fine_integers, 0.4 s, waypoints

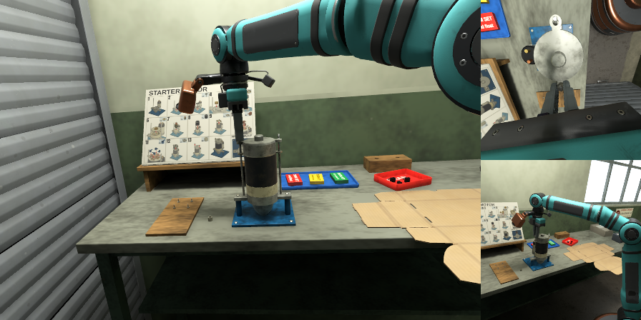R 748 83 238, 0 0 -100, -95 31 0, 11. Camera 61 352 385, 90 -35 -28, -38 -92 -8
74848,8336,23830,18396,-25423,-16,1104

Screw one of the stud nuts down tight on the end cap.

74873,8395,23887,4322,-31120,63,1
